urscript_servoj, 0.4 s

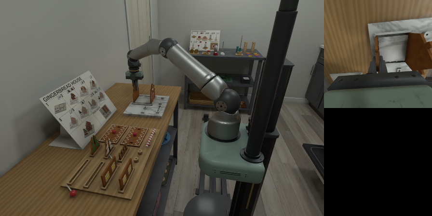R joints 28 54 -13 58 11 69 49, 606 -372 108, 1 1 -100, -100 -3 -1, 6. Torso joints 520. Base. Camera 141 827 620, 20 -86 -47, -98 -22 -2
servoj([0.4802, 0.9403, -0.2183, 1.0142, 0.1976, 1.2028, 0.8607])
rq_move(241)
set_torso([0.520])
set_base([0.000, 0.000, 0.0000])

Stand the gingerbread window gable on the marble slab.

servoj([0.4796, 0.9417, -0.2180, 1.0113, 0.1982, 1.2039, 0.8616])
rq_move(202)
